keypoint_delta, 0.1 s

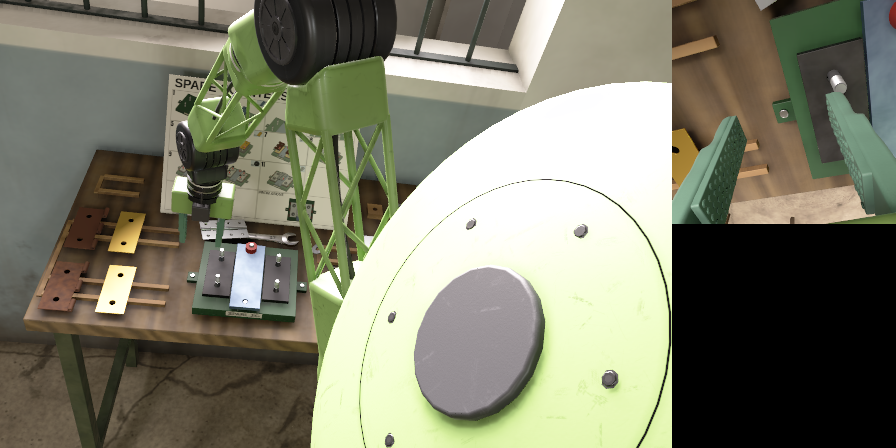R -130 921 893, -4 100 0, 100 4 1, 58. Base. Camera 1003, 11 68 73, 99 -15 0

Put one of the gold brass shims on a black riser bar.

R449500510501501501501501501 B500500500
